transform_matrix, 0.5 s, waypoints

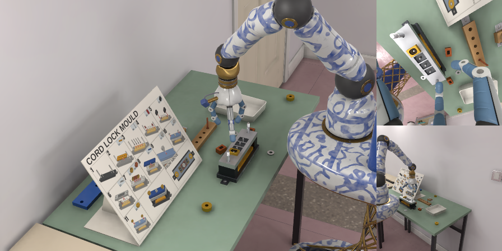R 428 74 135, 0 -1 -100, 52 -86 1, 110, tips 0 -118 121, 31 18 147, -31 18 147. Base. Camera -223 1465 1209, 41 -71 -57, -88 -47 -5
matrix: 0.855 0.518 0.002 0.428 0.518 -0.855 -0.007 0.074 -0.002 0.007 -1.000 0.135; gripper: 0.110; thumb: 0.000 -0.118 0.121; index: 0.031 0.018 0.147; middle: -0.031 0.018 0.147
base: 0.000 0.000 0.000

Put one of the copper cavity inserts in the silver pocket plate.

matrix: 0.372 0.928 0.010 0.430 0.928 -0.372 -0.001 -0.016 0.003 0.010 -1.000 0.106; thumb: 0.000 -0.119 0.121; middle: -0.032 0.018 0.147
